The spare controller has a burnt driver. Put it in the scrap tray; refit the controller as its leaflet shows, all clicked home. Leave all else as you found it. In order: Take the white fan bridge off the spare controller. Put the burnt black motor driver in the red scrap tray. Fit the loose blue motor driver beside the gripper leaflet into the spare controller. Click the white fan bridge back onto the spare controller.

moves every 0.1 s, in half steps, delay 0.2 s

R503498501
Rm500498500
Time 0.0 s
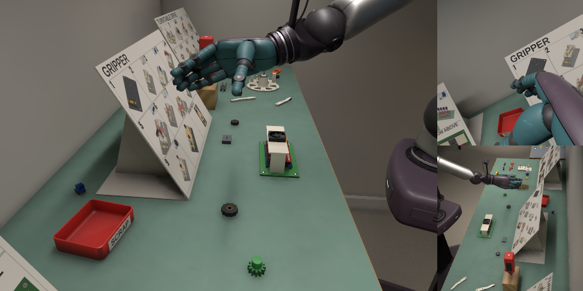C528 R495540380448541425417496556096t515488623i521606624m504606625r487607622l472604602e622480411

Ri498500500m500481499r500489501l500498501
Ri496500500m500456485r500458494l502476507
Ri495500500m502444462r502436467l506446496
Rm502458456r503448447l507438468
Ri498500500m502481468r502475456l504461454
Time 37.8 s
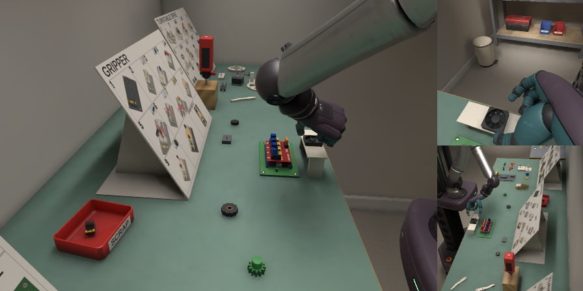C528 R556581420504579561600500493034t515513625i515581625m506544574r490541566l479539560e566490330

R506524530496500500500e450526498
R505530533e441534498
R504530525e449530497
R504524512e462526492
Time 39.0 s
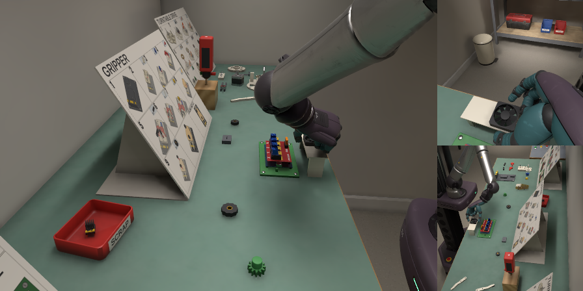C528 R556588425504580560600500493031t515515625i515578625m506544574r490541566l479539560e554498327

Rt500504500i500496500
Rt500504500i500496500
Rt500504500i500496500
Rt500501500i499500500
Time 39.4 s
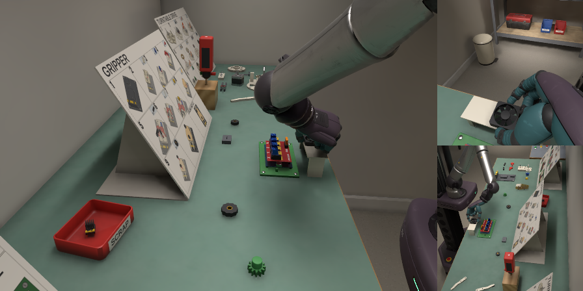C528 R556588425504580560600500493024t515519625i515573625m507543574r490541566l479539560e554498327

Rt500507499i500494499m500500499r500500499l500500499
Rt501513497i502489497m500500497r500500497l500500497
Rt501516496i502485496l501500497
R503496501i502485497m500500497r500500497
R503492501t501516497i501484497m500500497r500500497l501501498e495506491
R503484501m500500497l501500498e496508484
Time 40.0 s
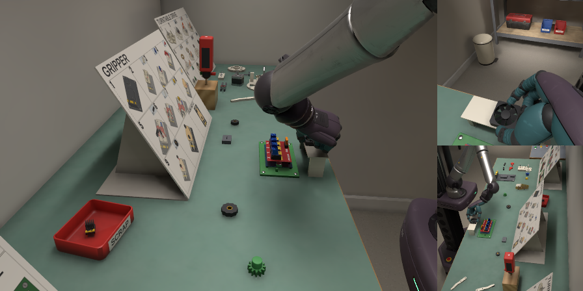C528 R556588425504580560600500493021t515522624i515572625m507544572r490541563l479539557e554498327

R503478501m500500497r500500497l500500498e499508480
R503466501m500500497l500500498e504506478
R503460501m500500497r500501497l500500498e507506474
R503468501e504506480
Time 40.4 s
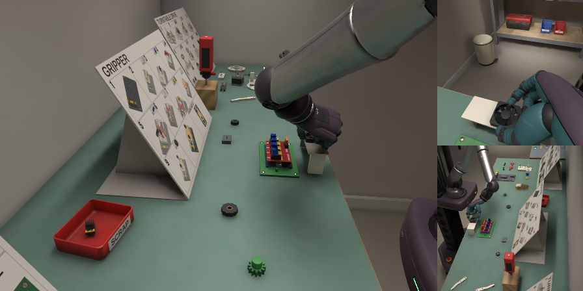C528 R556585425504580560600500493021t515522624i514571625m507544568r490540560l479539555e554499325

Rm500500497r500501498l500501498e502504490
hold
R501498502
Rm500501499r499501499l500501499
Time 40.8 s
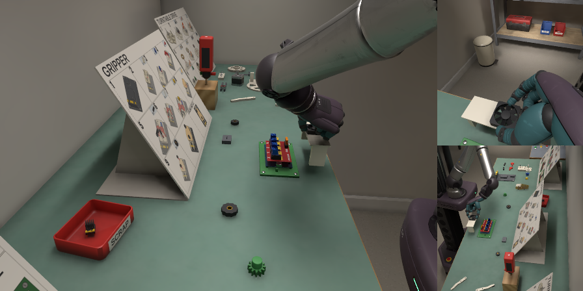C528 R557580425504580560600500493021t515522624i514571625m507544565r490541557l479540552e555499322

R496498502
R466494504e470528488
R430488508502502499500
R400486510
R394488511501500497500
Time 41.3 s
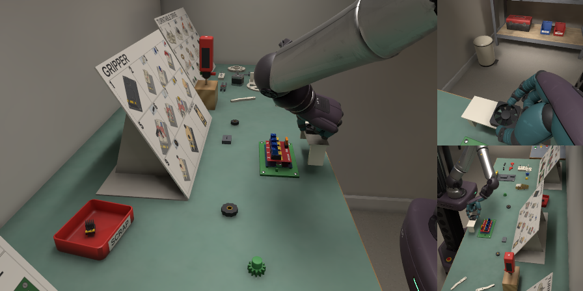C528 R555580425504580560600500493021t515522624i514571625m507545563r490542556l478541551e554500321

R420506509
R452522506
R481530503500500500500
R494526501
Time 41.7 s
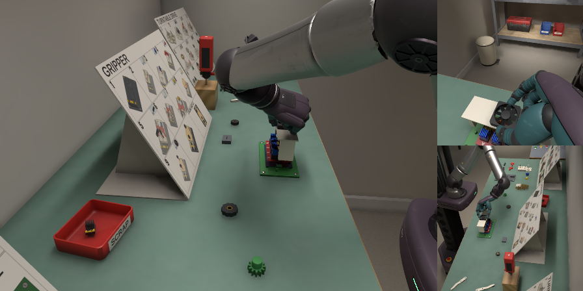C528 R538578426506579561600498492021t515522624i514571625m507545563r490542556l478541551e544508322

R501516502
hold
R503502501
Rt500516496i503484496r500501499
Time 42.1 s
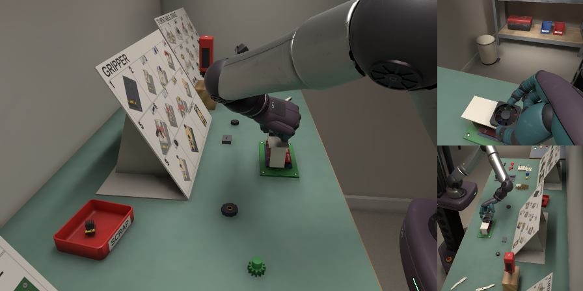C528 R535583427506579561600498492021t515522624i514571625m507545563r490542556l478541551e541511323

hold
hold
R503502501
R503504501
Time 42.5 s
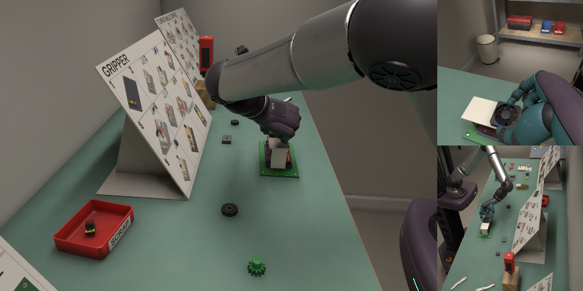C528 R535583427506579561600498492021t514522624i515571625m507545563r490543556l478541551e541512323

R503508501
R503510501
R503510501
R503510501
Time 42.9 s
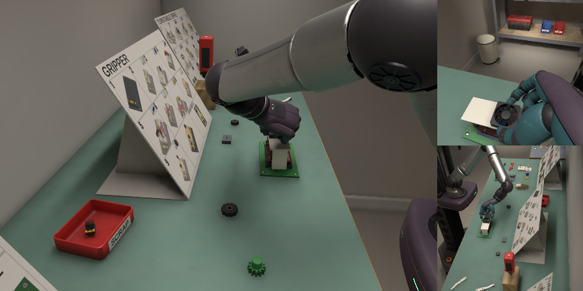C528 R535584427506579561600498492021t514522624i516571625m507545563r490543556l478541551e541512323

hold
hold
hold
R501502502501502502500
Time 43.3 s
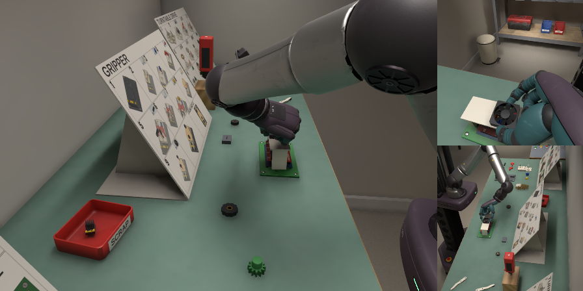C528 R535585427506579561600498492021t515522624i516571625m507545563r490543556l478541551e540512323

R500498500502504504500
R502494499503506505500
R503494501503506505500t501515497
R503494501
hold
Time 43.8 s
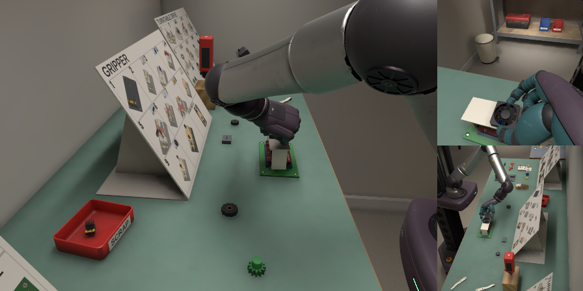C528 R535584427506578562599500490021t514522624i516571625m507545563r490543556l478541551e540512323

hold
hold
R503500501498500501500
R503502501t503516497
R503506501
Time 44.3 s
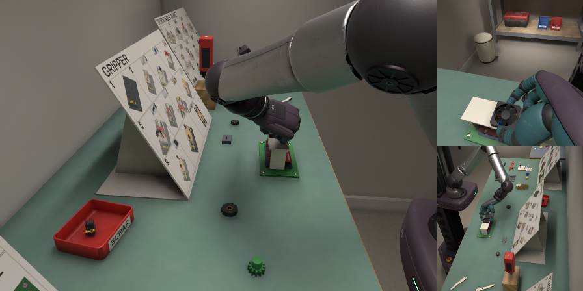C528 R535584427506578562599501489021t514522624i516571625m507545563r490543556l478541551e541512323

R503508501498500501500
R501508502
R501508502
hold
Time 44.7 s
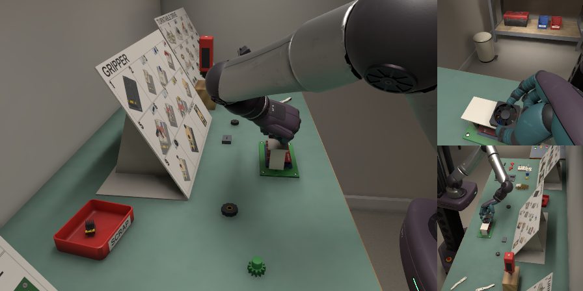C528 R535585427506579561599501489021t515522624i516571625m507545563r490543556l478541551e540512323

hold
hold
R503504501
R503508501
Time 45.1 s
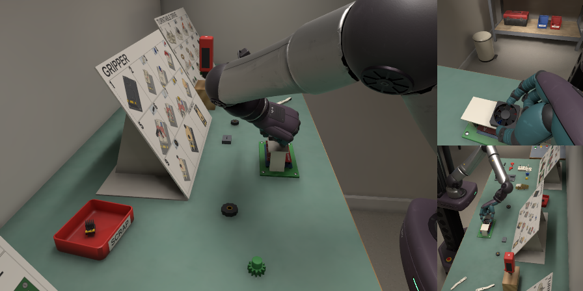C528 R535586427506579561599502489021t515522624i516571625m507545563r490543556l478541551e540513324

R503508501
R503508501
hold
hold
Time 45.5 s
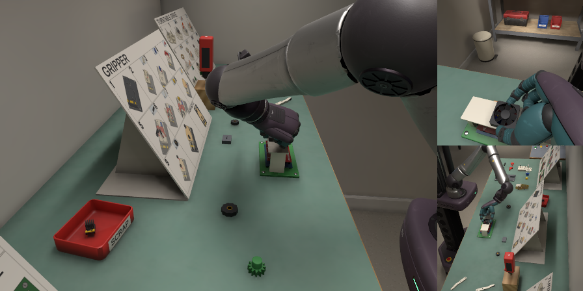C528 R535587427506579561599502489021t515522624i516571625m507545563r490543556l478541551e540513323

R501500502
R501494502
hold
hold
hold
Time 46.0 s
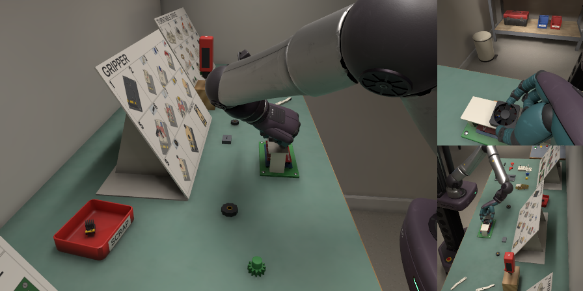C528 R535586427506579561599501489021t515522624i516571625m507545563r490543556l478541551e540513323

R503496501
hold
R503494501
Rt504516496
R503496501
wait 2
Rt502508499i500492499
Rt500501500i500500501
Rt500498500i500502500
Rt501496500i501504500
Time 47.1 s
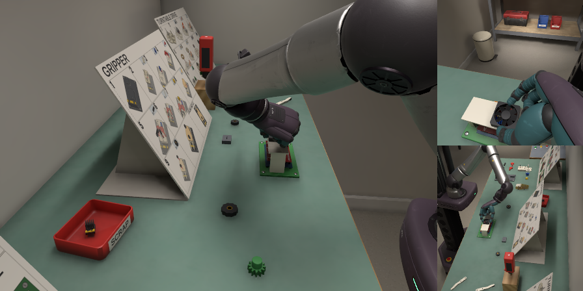C528 R535586427506579561599502489022t514521624i515572625m507545563r490543556l478541551e540513323

Rt501492499i501508499m500499503r500499502l500499501
Rt501492500i500507500m500500506r501497503l501497503
Rt501496500i500504500m500498507r500498506l501498505
Ri499501500m500500506r500499504
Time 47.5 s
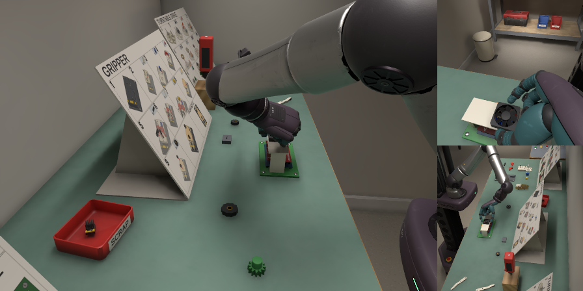C528 R535586427506579561599502489031t514516624i516578625m507544565r490542557l478541552e540512323

R503486501m500500505r500500503
R503462501r500500502l500500502
R516434492500492500500r500500502
R537414477500480500500m500500501r500500502l500500502e588432467
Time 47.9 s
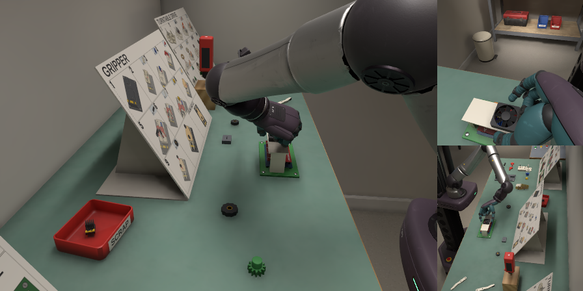C528 R535585427506579561599502488034t515513624i515580625m507544573r490540562l479539556e540512323

R562410462500468500500r500500502
R573420454500462500500r500500502l500500502
R574434456500462500500r500500502e646444438
R566448462499466498500e625470437
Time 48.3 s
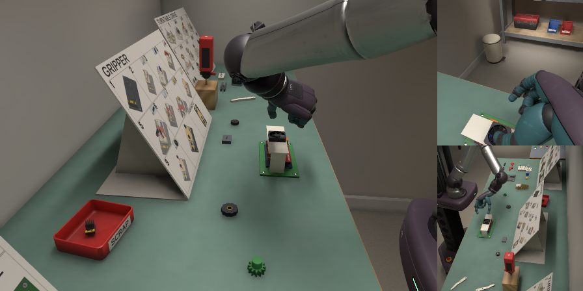C528 R541570422498579561600502501034t515513624i515580625m507544574r490540564l478539558e553502318

R552460469499472498500
R533476481l501500500
hold
hold
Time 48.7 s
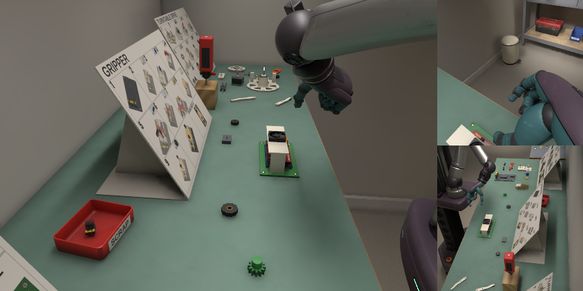C528 R551561416486579559598502521034t515513624i515580625m507544574r490540566l478539559e577494308

R502500504502500499500
hold
hold
hold
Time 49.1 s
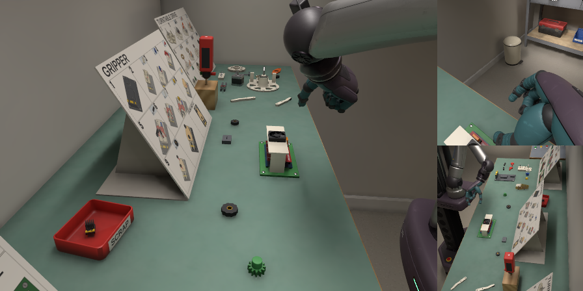C528 R552561415485579559597501523034t515513624i515580625m507544574r490540566l479539559e580494307

hold
hold
hold
hold
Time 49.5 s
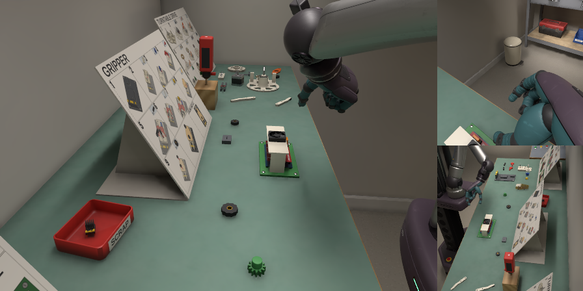C528 R552561415485579559597501523034t515513624i515580625m507544574r490540566l479539559e580494306

hold
hold
hold
hold
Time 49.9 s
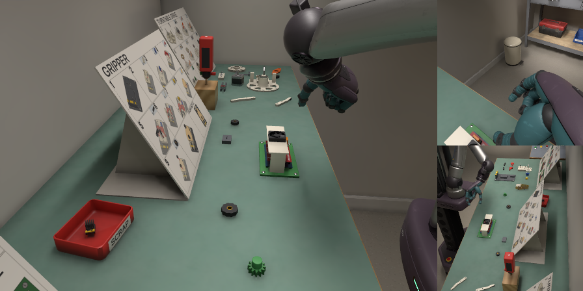C528 R552561415485579559597501523034t515513624i515580625m507544574r490540566l479539559e580494306

done
